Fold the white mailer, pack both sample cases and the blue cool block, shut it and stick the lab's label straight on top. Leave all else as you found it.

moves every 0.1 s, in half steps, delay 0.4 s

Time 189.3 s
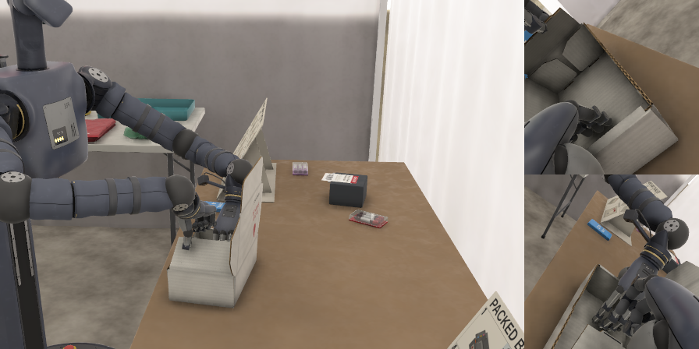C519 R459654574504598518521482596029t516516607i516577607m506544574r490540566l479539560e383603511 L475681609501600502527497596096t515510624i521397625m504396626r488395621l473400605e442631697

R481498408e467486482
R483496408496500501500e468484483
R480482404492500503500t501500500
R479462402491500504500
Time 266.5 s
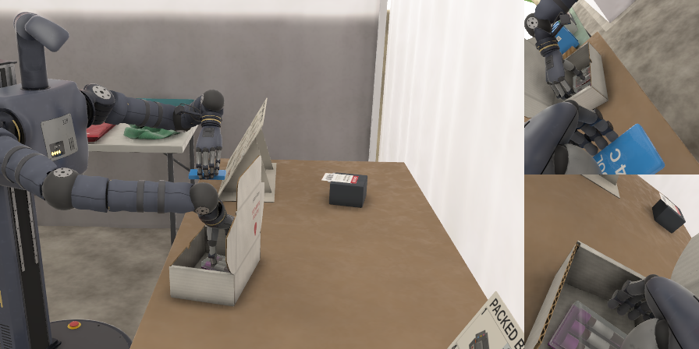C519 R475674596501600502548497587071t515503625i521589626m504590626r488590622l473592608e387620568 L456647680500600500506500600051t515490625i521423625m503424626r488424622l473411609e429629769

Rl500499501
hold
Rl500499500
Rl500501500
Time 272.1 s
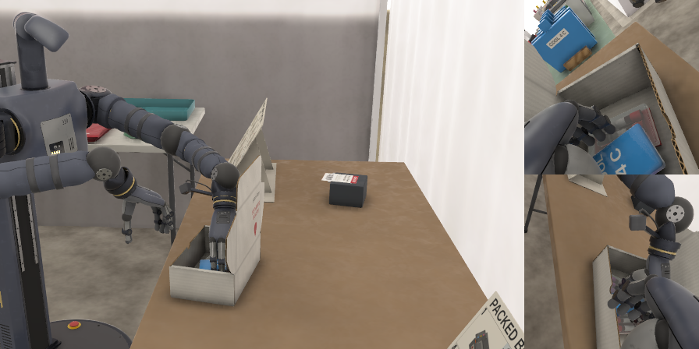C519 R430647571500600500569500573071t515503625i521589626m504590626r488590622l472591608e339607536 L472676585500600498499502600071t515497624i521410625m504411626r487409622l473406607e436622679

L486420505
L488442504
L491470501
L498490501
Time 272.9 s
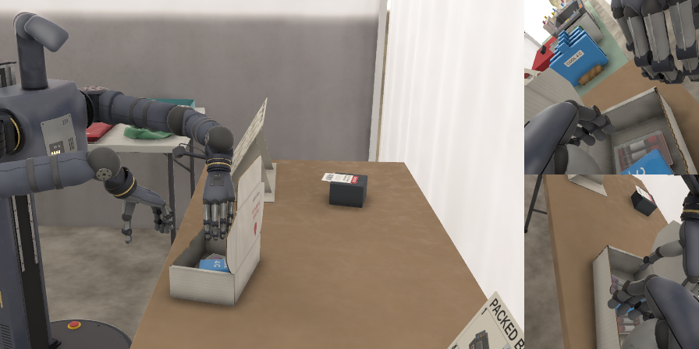C519 R430647571500600500569500573071t515503625i521589626m504590626r488590622l472591608e339607536 L469652586500600497499503600071t515496624i521410625m504411626r488410622l472408608e441609684

R498398501501516494500t499511500i500489500m500488500r500489500l500488500e492462499 L501476553490498500500
R500382503501520494500t499511500i500489500m500488500r500488500l500490499e496456501 L502480560490498500500
R510380503501522494500t500510500i500488500m500488500r500488500l500490500e508454504 L503482569487498499500
R527394503501524494500t500510500i500494500m500494500r500494499l500495500e524456510 L502486575486498501500
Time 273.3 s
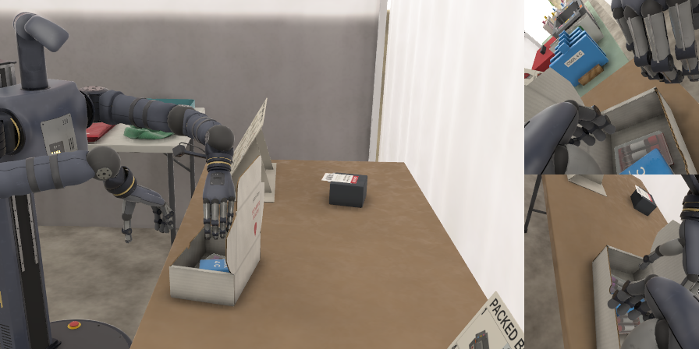C519 R431645570500600500570500572070t516504625i521589626m504589626r488590622l473590609e339606536 L469651587500600497499503600071t515496624i521410625m504411626r488410622l472408608e442609686

R566422507501528494500t500508500i500494500m500495500r500494499l500495500 L504490581486498501500e513510604
R603452512501532494500t500503499i500496499m500497499 L505500583486498501500
R622464516501536492500t500502500i500497500m500498500 L506506580484498502500
R624468514500536490500t500504499i500497499m500498499 L503512576486498501500
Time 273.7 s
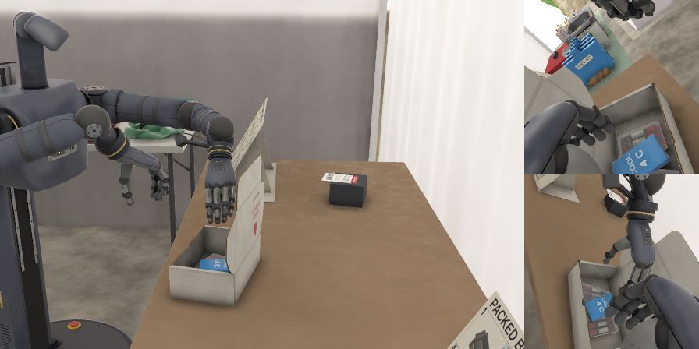C519 R431622571504600501579496561041t515517625i521574626m504573626r488574622l473575609e338598536 L469646599501599489498511599071t515496624i521410625m504411626r488410622l472408608e447610704

R621468514502536489500t501510498i499495499m500498499 L502514575488498501500
R621466514502536489500t500501500i500501500m500501500e588464560 L503520569488498501500
R623466513500536490500e590462573 L503542555491498501500
R618468514500536490500m500501501e588468582 L502560543493500500500
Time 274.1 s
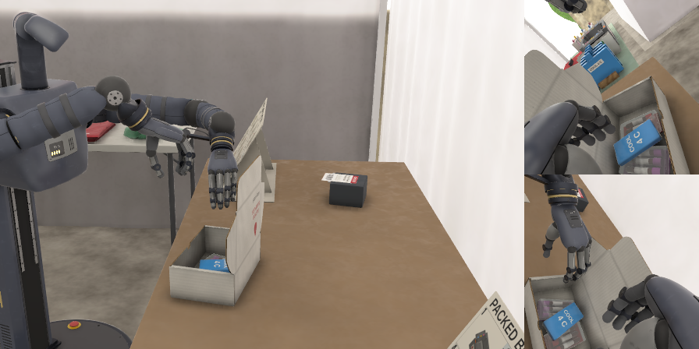C519 R447609573508600501589493545029t515524624i521568625m504568625r488569621l473570609e353590542 L470645614502598479497521598071t515496624i521410625m504411626r488410622l472408608e449614726

R595478513502542489500e566474571 L502564533496500501500
R565488508501546487500t500499500 L503556528497500500500
R530516503499532488500 L499546523497500500500
R507540500499514491500 L497536517
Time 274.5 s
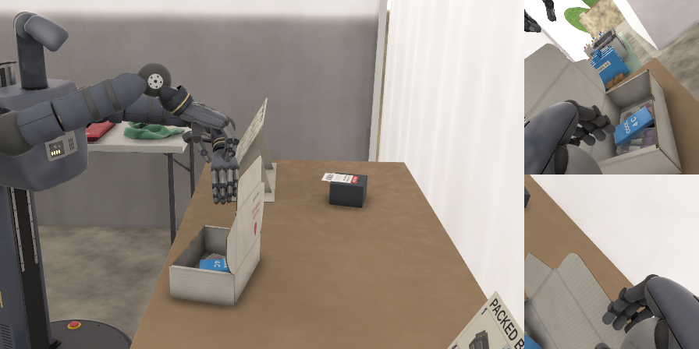C519 R476601576515599499598485516024t515528624i521567625m504568625r488569621l473570609e372583555 L470650630502595469495531595071t515496624i521410625m504411626r488410622l472408608e445620742

R499536496 L499522508
R500516497
hold
L500500503
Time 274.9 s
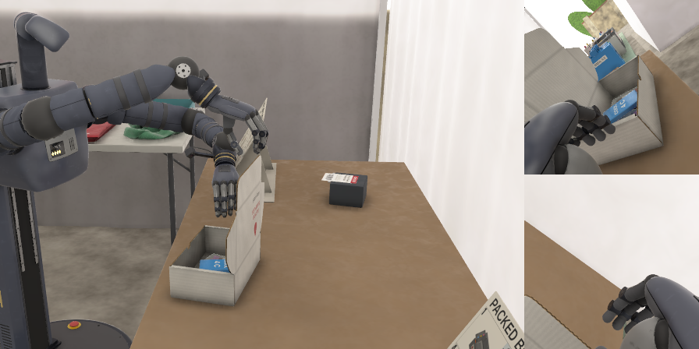C519 R491598578521598495597479490027t515526624i521568625m504568626r488569621l473570609e381579566 L471662636502594467495534594071t515496624i521410625m504411626r488410622l472408608e441626749

hold
R499500498
hold
R499500498
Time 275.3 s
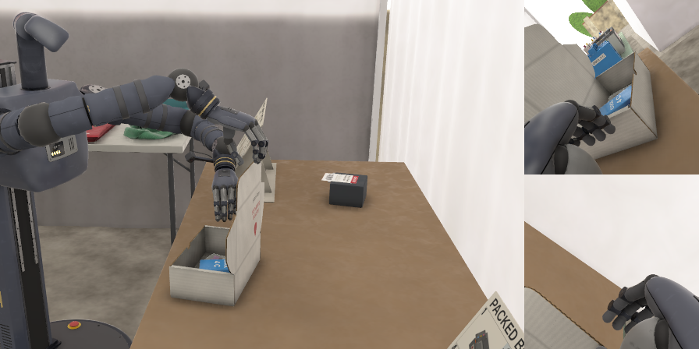C519 R491603578523597494596476487027t515526624i521568625m504568626r488569621l473570609e380581564 L470665637502594466495534594071t515496624i521410625m504411626r488410622l472408608e440628750

R499500498
hold
hold
hold
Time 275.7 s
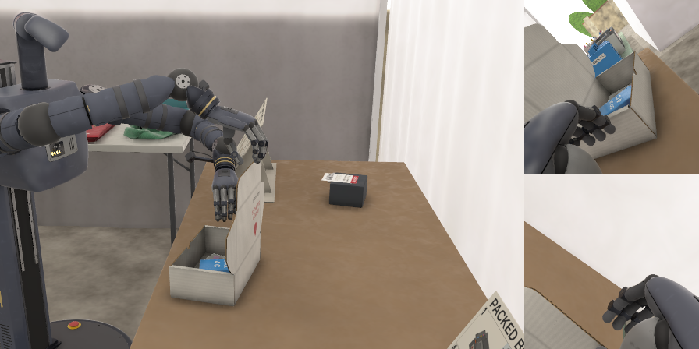C519 R491603578523597494596476487027t515526624i521568625m504568626r488569621l473570609e380581564 L470665638502594466495534594071t515496624i521410625m504411626r488410622l472408608e440628750

Lt505497501i500497500m500499500
Lt530482500i501485497m500490500r499496500
Lt552456488i503471491m500468497r498481497l497495498
Lt551434469i504458479m501448485r497469493l493482490
Lt520424455i504465479m501455482r496454478l490476485
Lt491440461i503480485m501473484r497465479l490474479
Lt480464476i501491492m500489491r498480485
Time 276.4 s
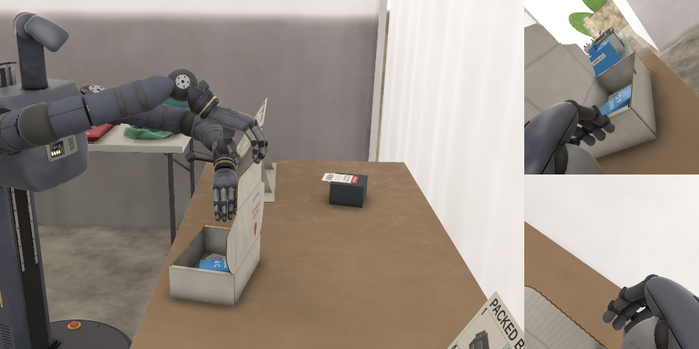C519 R491604578523597494596476487027t515526624i521568625m504568626r488569621l473570609e380582563 L470665638502594466495534594070t524492626i521406625m504408626r488409622l472408608e440628750

Lt487486491i501494494m500493493r499493493l497492491
Lt493495498m500495495
R500504500 L499508496l500498497e502496499
R498512501 L497520490
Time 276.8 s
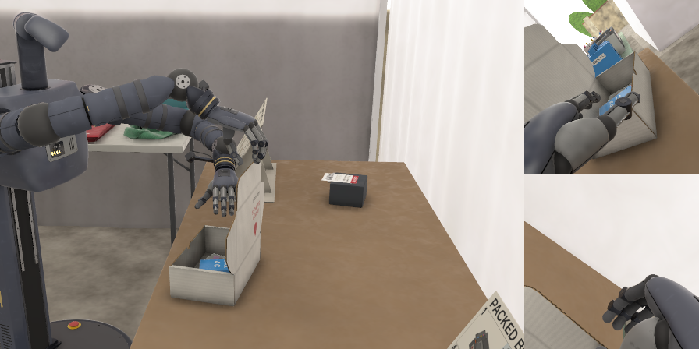C519 R491604578523597494596476487027t515526624i521568625m504568626r488569621l473570609e380582563 L470665638502594466495534594045t575420590i526364605m504357611r484368609l465390598e440628750

R500520500 L495534486
R499524498 L494546485
R498526501 L495548486l499498497
R498526501 L499542491
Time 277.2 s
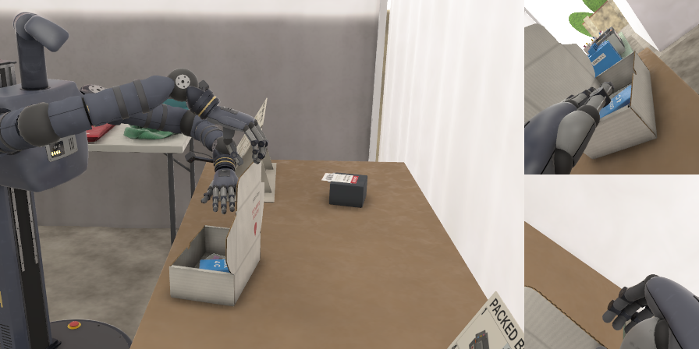C519 R491604578523597494596476487027t515526624i521568625m504568626r488569621l473570609e380582563 L470666637502594466495534594030t556396574i527356597m504347602r483355597l460379588e441627750

R500524500 L499534498
R500520500 L498526501
R500514500 L498520501i500503503
L498518501i500503503
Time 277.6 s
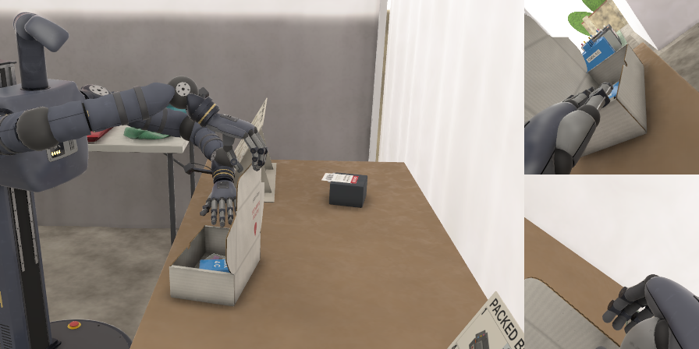C519 R491609578523597494596476487027t515526624i521568625m504568626r488569621l473570609e380584562 L469675634502594466495534594030t556396574i527356597m504347602r483355597l461379588e440631747

L498514501504500502500i500502502
L500514503i500501500r500504505
Li500502501m500502502r500505506
Li500502502
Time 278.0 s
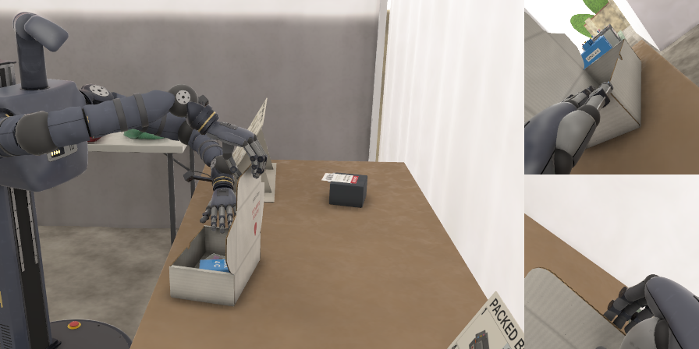C519 R490613578523597494596476487027t515526624i521568625m504568626r488569621l473570609e380586561 L469679634503593464495536593031t556396574i527355595m504346601r482352593l460379588e439634746

Lm500503503r500508509
Li500503504m500503504r500508510
R503500500 Li500502502r500509511
R504502502 Li500502503
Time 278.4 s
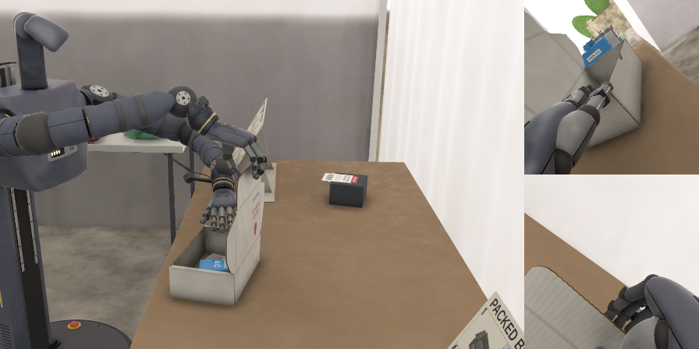C519 R490613578523597494596476487027t515526624i521568625m504568626r488569621l473570609e380586561 L469679634503593463495537593031t556396574i527356595m504345600r482351592l460379588e439635746

Li500502503r500509510
hold
L500514503i501502502m500503503r500509510
Rt500504500i500496500m500495500r500497500l500496500 Lr500510511
R502500499i500495500m500494500r500496500l500495500 Lm501502503r500511512
Rt500504500i500495500m500494499r500496500l500495500
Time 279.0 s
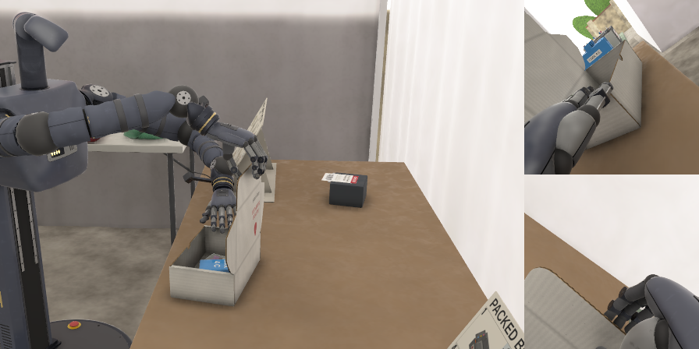C519 R491613578523597494596476487027t515526624i521568625m504568626r488569621l473570609e380586561 L469679634503593463495537593030t556396574i526356597m504346602r482352594l460379588e439635746

Rt500504500i500495500m500494499r500496500l500495500
Ri500495500m500495500r500496500l500495500 Lm500503503
Rt500504500i500495500m500496500r500496500l500495500 Lr500511511
Rt500504500i500495500m500496500r500496500l500495500 Li500500501m500502502
Rt500504500i500495500m500495500r500496500l500495500 Lm501502501r500512512
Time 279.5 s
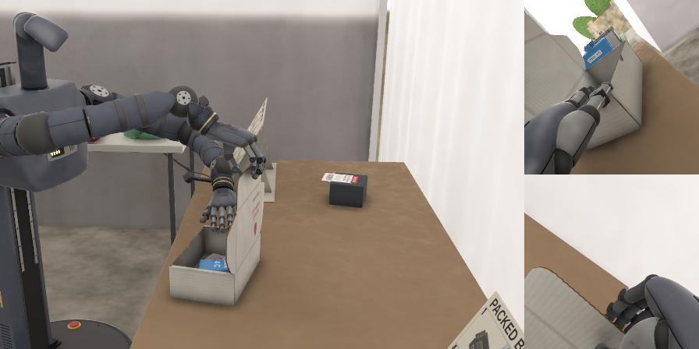C519 R491613578523597494596476487019t515529624i521564625m504563626r488566621l473566609e380586561 L469679633503593463495537593030t556396574i527357597m504346602r482353595l460379588e439635746

Rt500504500i500495500m500495500r500496500l500495500 Li499500500r500513513
Rt500504500i500494500m500495500r500496500l500495500
Rt500504500r500496500 Li500500499
Rt500505498i499496498m500499499r500491500l500495500 Li500501500r500514513
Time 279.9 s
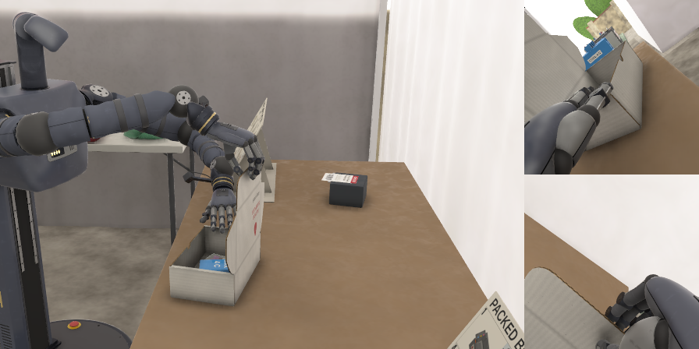C519 R491613578523597494596476487008t515534624i521558626m504557625r488560621l473560609e380586561 L469679633503593463495538593029t556396574i527357597m504347603r482353595l460379588e439635746

Rt502517493i499491495m500497497l500496500 Lr500514514
Rt503527487i498486493m500494496 Li500500501r501515514
R502502499499500498500t503529486i499484493m500493496r501496498 Li500499500m499500500
R496502501496500488500i499484493r501495498l501498499e480496482 Lr501515515
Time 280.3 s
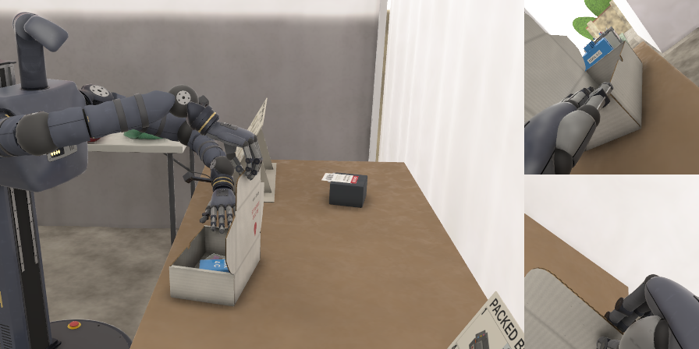C519 R491613578523597494596476487001t515537625i521554626m504552626r488556621l473554609e380586561 L469679633503593463495537593029t556396574i526357597m505349603r482354595l460379588e439635746

R490502503493500473500m501493497 Li500499499m500499500r501515515
R486506505491500467500 Lm500499499r501516515
R488506504492500464500 Li500499499m500499499
R488508504492500464500 Lr501516515
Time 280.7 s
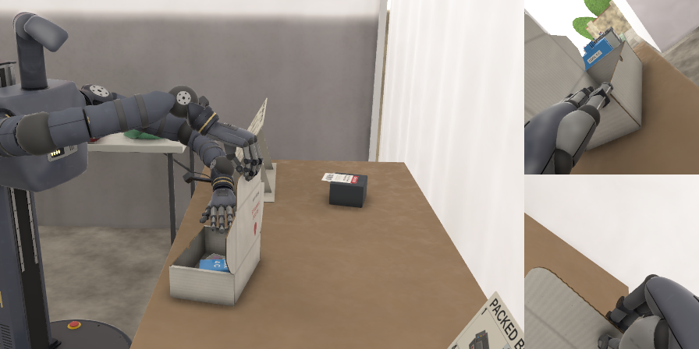C519 R491613578524597494596476488000t515540623i522552625m504551624r487550622l472551610e380586561 L469679633503593463495537593029t556396574i527356597m505349603r482354596l460379588e439635746

R489508505492500464500
R489508505492500464500i493483492r501495497l502497499 Lr501516515
R488512504492500464500
R488514504492502464500e479560481
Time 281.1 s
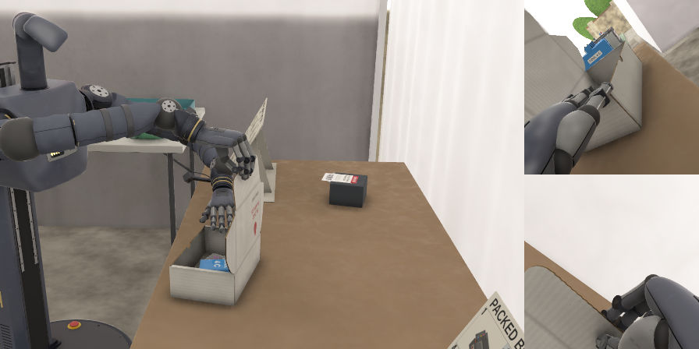C519 R488613578544589488589455490000t518539624i527552625m504550625r487549622l473551609e372588554 L469678633504593463495538593030t556396574i527355595m504348602r482354596l460379588e439635746

R487516502492502464500 Lr502517515
R487522502492502464500t502527487i500484492l504495498
R488528501490502463500
R492534499490502463500 Lr502517515
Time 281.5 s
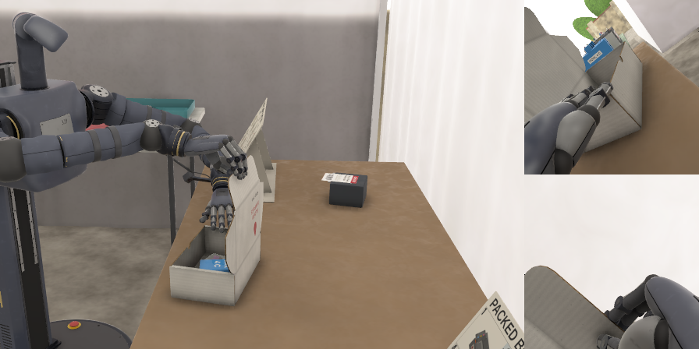C519 R486614579565574484574433494000t516539624i521553625m504551625r487550622l472553610e366598548 L469678633504593463495538593030t556396574i527355595m504347602r482354596l460379587e439635746

R494540499492502464500e490578507
R496546498493504466500e495574514
R498550497494504465500t501525488i503484493l503497498e496574518
R501552494493502466500e502570523 Lr502516515
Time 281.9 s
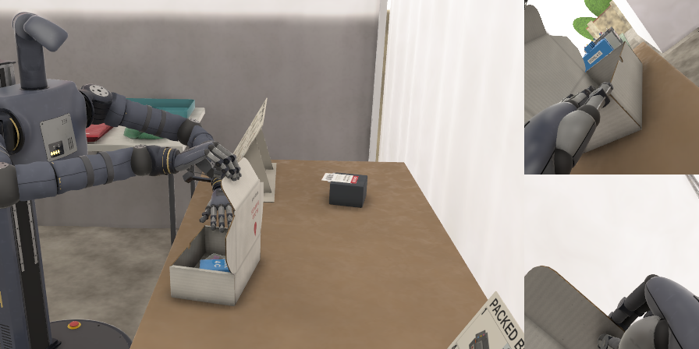C519 R483615580580557480558418498000t516539623i518552625m504551625r487550622l472553610e362612545 L469678633504593463495538593030t556396574i527355595m504347602r482355597l460379587e439635746

R504552495493502466500e506560525
R506546495495502472500l500501500 Lr503517516
R508536497496502481500l498502501
R506524498
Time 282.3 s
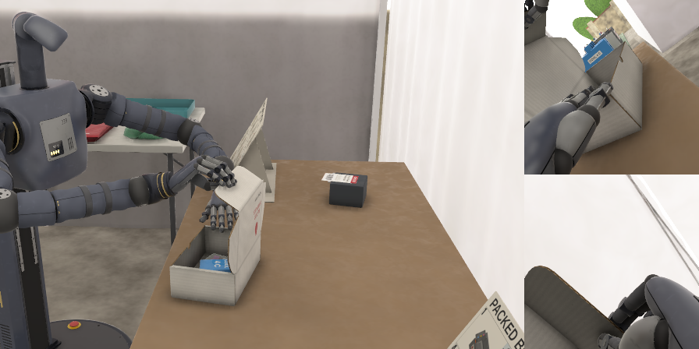C519 R480621581593529476531405505000t516540623i518552625m504551625r487550622l473550609e360627547 L469678633504593463495537593030t556396574i527355595m504347602r482355597l460379587e439635746

R505516496499500498500
Lr502517515
R508510497501502502500
hold
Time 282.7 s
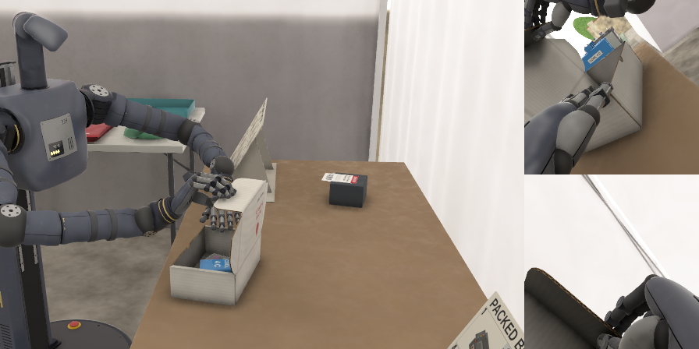C519 R480627581596509475512401510000t516540623i520553625m504551625r487549621l474550608e362636551 L469678633504593463495538593030t556396574i527355595m504347602r482355597l460379587e439635746

hold
R505514496t499520491i500488495m500495497r501497498
R502518496t500507498i500496499m500498499r500499499
R500522497t500499500i500501500m500501500r500501500l500501500
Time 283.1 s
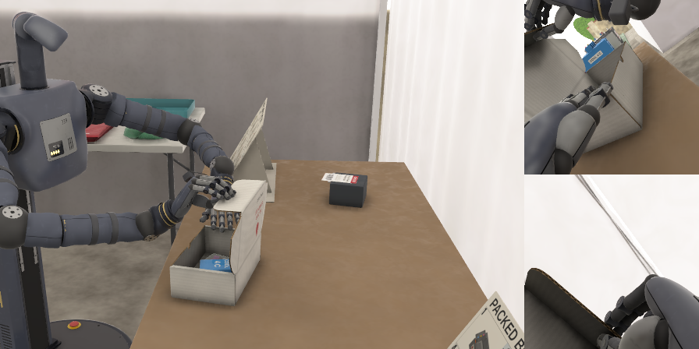C519 R480628581597506476509401511000t516540623i520552625m504551625r487549621l472551609e362637552 L469678633504593462495538592030t556396574i527355595m504347602r483355597l460379587e439635746

R499524496t500498500i499502500m500502500r500502500l500502500
R501526494t500497500i500503500m500503500r500503500l500504500
R502528496t500496500i500503500m500503500r500504500l500505500
R506532495t499495500i500506499m500508499r499512500l500510500 Lr501517515
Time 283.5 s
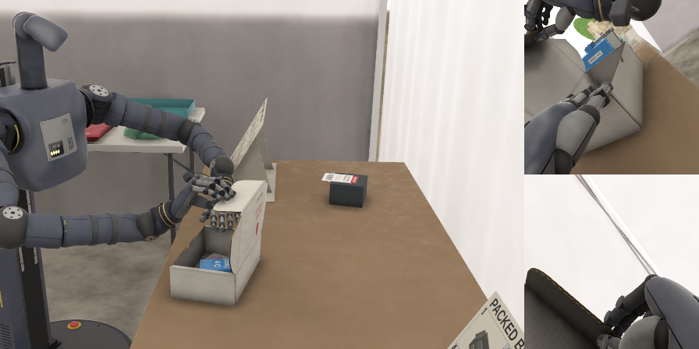C519 R479629581597506475509401510000t516539624i521553625m504552625r488549621l472551609e362637552 L469678633504593462495538592030t556396574i527355595m504347602r483355597l460379587e439635746

R510534493i500505499m500508499r500513500
R513530493i501503498m500506499r500508500l500507500
R508520494t500499501i501500499r501501500
R499494498502502506500i501497499
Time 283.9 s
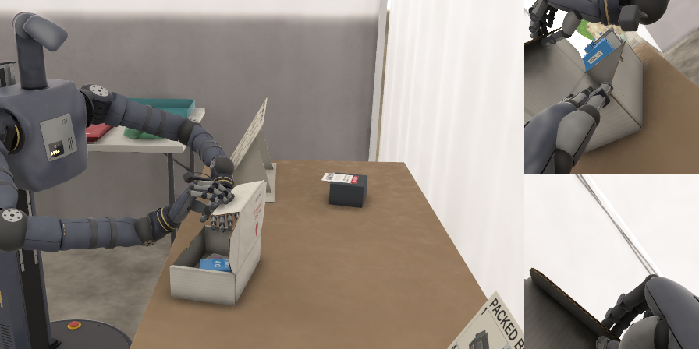C519 R478632581597506476509401510007t516536624i520558626m504557626r487554622l472555609e361638552 L469678633504593462495538592030t556396574i527355595m504347602r483355597l460379587e439635746

R488468501503502510500i501495499m500498500
R487456499504502516500
R490458500506500525500i500495500m500497501e482460471
R496462501509500533500i500495500e486448471
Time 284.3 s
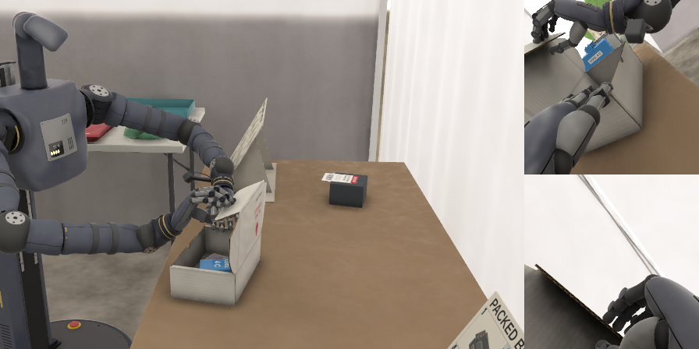C519 R479636581597506476509401510019t515532624i521567625m504566625r487565622l472563609e361640553 L469678633504593462495538592030t556396574i527355595m504347602r482355598l460378587e439635746

R496466501510500537500m500498500
R498474501508500531500i499496500
R498482501505500524500 L499516506
R492486503504500516500i499499500 L499508506
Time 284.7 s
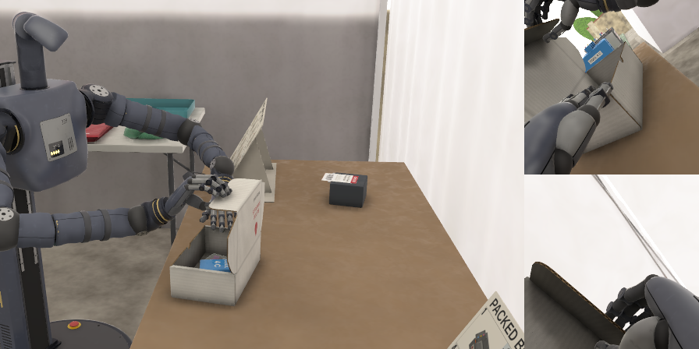C519 R477630581596515475518402507018t515532625i522564625m504564625r488563621l472564609e358635549 L469678633504593462495538592030t556396574i527355595m504347602r482355598l460378587e439635746

R482484506504500509500 L499496506r502516514
R476484505502500506500i500501500 L501480509
R474484501502500506500i500502500 L502466516506498505500
R468482493505498511500 L503450532504490512500r501513510e503462528
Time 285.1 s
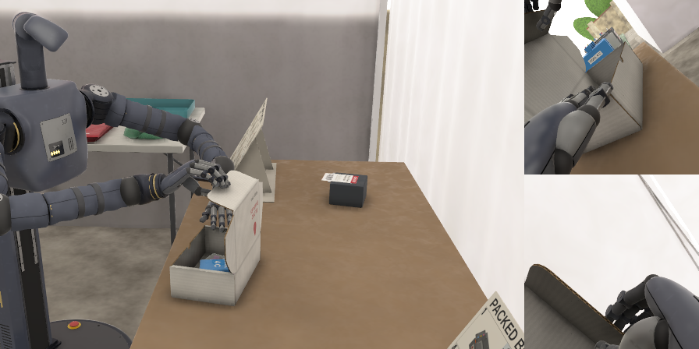C519 R475623582589540477542409502014t515532625i521560625m504562625r488563621l472564609e356625545 L469678633504593462495538592030t556396574i527355595m504347602r482355598l460378587e439635746

R463484482506498515500 L503440545502480520500r500507504e497454544
R457484474507498517500 L492444537500468534500r499489491
R455488468509496516500 L482456523499458543500r498483486
R456492456511494519500e433462479 L481460514501454546500r499487489
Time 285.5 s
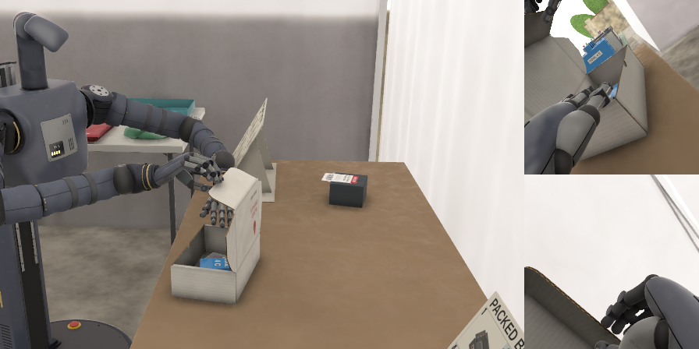C519 R470620582586546478547412500015t515532625i521561625m504562625r488563621l472564609e354621542 L469674635502594465494535593030t556396574i527355595m504347602r484366608l460378587e440632748

R457498444512494521500e431458483 L479462515499454547500r499494494
R462500441515494521500e433460486 L479462515499454547500l500499499
R472502444518494522500 L477464516499454547500r500498498l500500499
R485504444522494524500 L477462516499452547500
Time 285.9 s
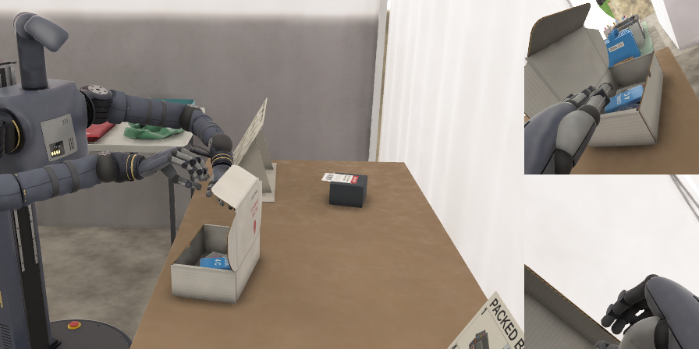C519 R463618579581555481556417497015t515532625i521562625m504562625r488563621l472564609e344614538 L468664642491593464472532590030t556396574i527355595m504347602r483366607l460378587e439624756

R497510445525494524500 L482462513498452548500l500499498
R503512446528494522500 L508464497490452544500
R506514447528494522500 L536468482484452539500l500499499
R510514449528494522500 L557468466480452534500
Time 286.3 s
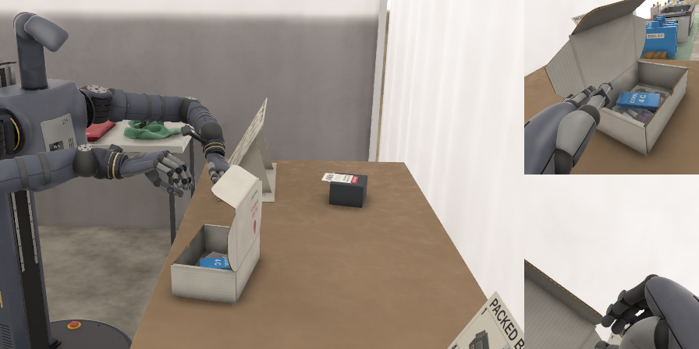C519 R453618566571570493569428491015t515532625i521562625m504562625r488563621l472564609e330606535 L462654645472586457431513571030t556396574i527355595m504347602r482356598l460378587e437619761

R513512449528496522500 L568470461477452529500
R514512448528496522500 L573470457474450529500e518510463
R513514449530494521500 L575468453472448530500e521510450
R511516447530494521500 L577464450471448528500
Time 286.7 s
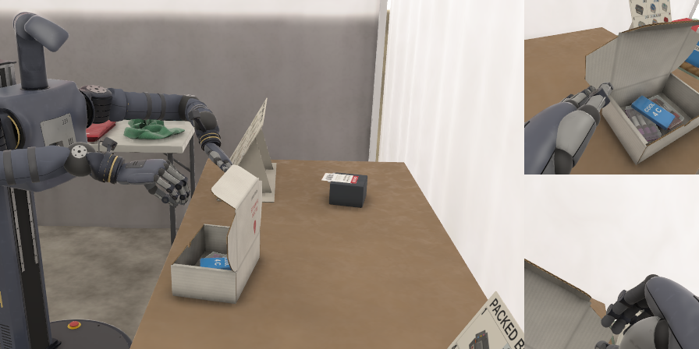C519 R453621555559580510581443482015t515532625i521562625m504562625r488563621l472564609e327600535 L463646644465572440410492542030t556396574i527355595m504347602r482355597l460377585e437617762

R511518447530494521500 L577466450473448527500
R513514456526494519500 L577466452472446530500
R510510466521494515500 L574468452472446530500
R508508470517496513500 L561472458476454525500e515504428
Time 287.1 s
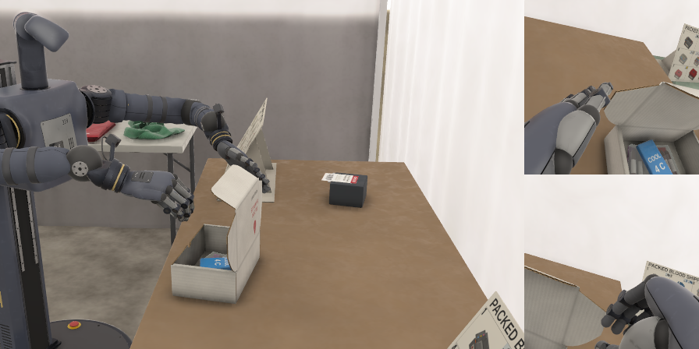C519 R455623544545585529589461475015t515532625i521562625m504562625r488563621l472564609e332597535 L479638635478552417404476511030t556396574i527355595m504347602r482355597l460377585e441619753

R506508474515498511500 L545478467483466517500
R503504483 L524486482490480510500
R501502494504500502500 L509496496
hold
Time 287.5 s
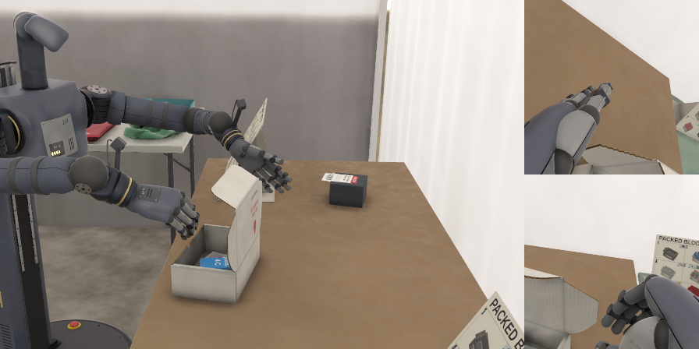C519 R457626535531583547594479474015t515532625i521562625m504562625r488563621l472564609e342600537 L497630624504531405413455482030t556396574i527355595m504347602r482355597l460377585e445624738

hold
hold
L499500498
R499500498
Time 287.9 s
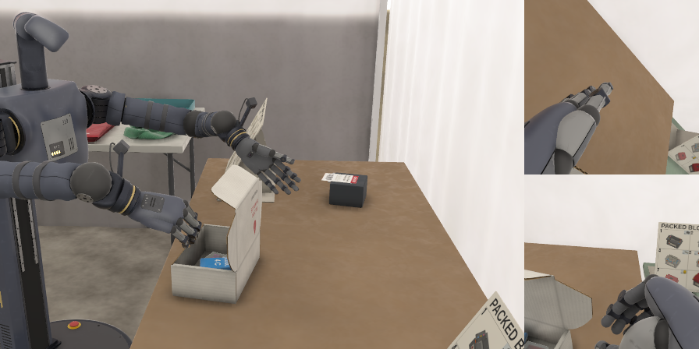C519 R458628532527580553595486474015t515532625i521562625m504562625r488563621l472564609e348601538 L504627619517524404421446472030t556396574i527355595m504347602r482355597l460377585e447623730

R497498500
hold
hold
hold
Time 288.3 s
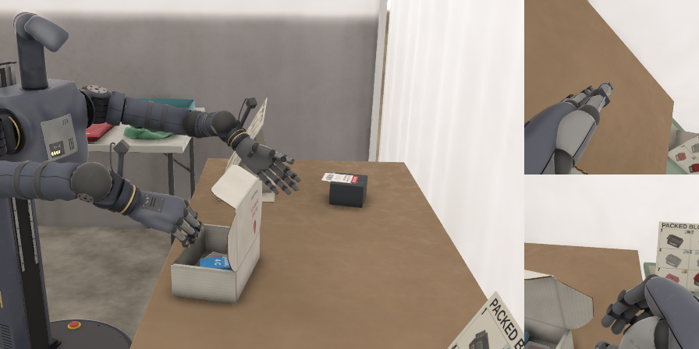C519 R458628532527580553595486474015t515532625i521562625m504562625r488563621l472564609e348601538 L504627619517524404421446472030t556396574i527355595m504347602r482355597l460377585e447623730

Rt502500500i500503501
R500500500t522506499i501518502m500511503r499503501l500501500
Rt543527487i503550495m499533506r498517503l497509501
Rt547545471i505569478m500563497r496549498l492526498
Rt527556458i505558473m500571480r496571481l488542488
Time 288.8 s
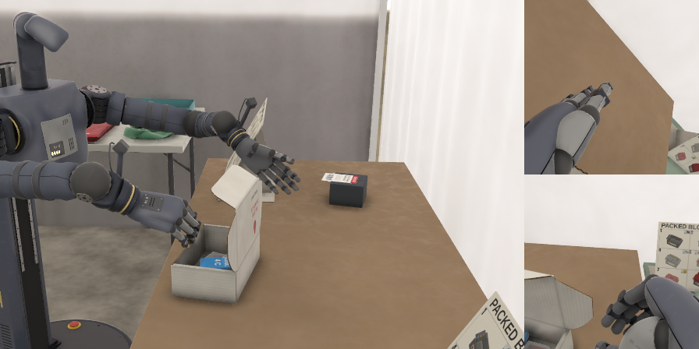C519 R458627532527580553595486473015t515532625i521562625m504562625r488563621l472564609e347601538 L504627619517524404420446472030t556396574i527355595m504347602r482355597l460377585e447623730

Rt500549459i503531479m501557471r497562473l491545478
Rt487531475l495529482
Rt488514489m500510491l500513490
Rt494505497i500501499m500503497r500503496l500506494
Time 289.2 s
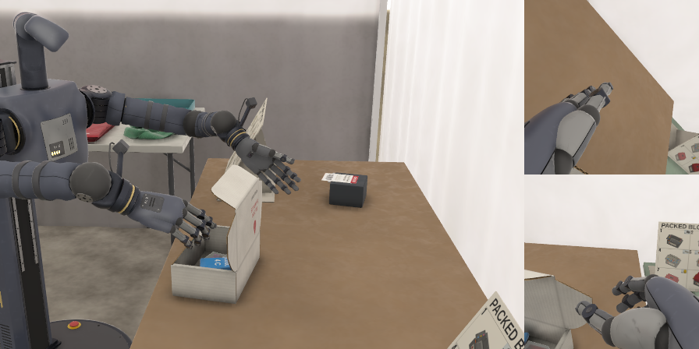C519 R458627532527580553595486474038t565564607i525622616m504610629r485596624l467582609e348601538 L504627619517524404420446472030t556396574i527355595m504347602r482355597l460377585e447623730

R504500502504502502500t498501500r500502497l500504496
R517500507515512504500t499500501i500501499 L502498499
R534500513530522508500r500501498 L504498499
R547502518543530511500i500501499r500502497 L504498499
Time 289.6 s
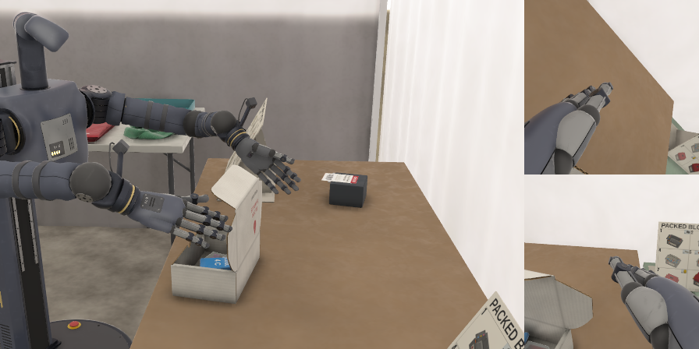C519 R458627532527580553595486474028t557603574i527640601m504652603r482645598l460619589e348601538 L504627619517524404420446472030t556396574i527355595m504347602r482355597l460377585e447623730

R555502522549534514500 L504498499500498500500
R559502524551536513500i500501499r500503497 L504498499
R559502524553536511500 L504498499
R556502524554538513500i500501499r499503497 L504498499
